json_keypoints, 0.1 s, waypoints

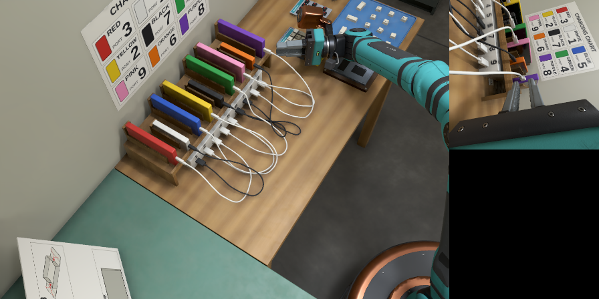R 782 -380 113, 85 53 0, 0 0 100, 19. Camera 380 472 1199, 30 -39 -87, -86 -51 -6
{"arm": {"points": [680.2, -443.5, 112.6, 781.8, -379.7, 93.5, 781.8, -379.8, 132.4]}}

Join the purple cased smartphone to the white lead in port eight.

{"arm": {"points": [651.1, -451.8, 150.0, 752.5, -387.7, 130.4, 752.6, -387.7, 169.3]}}
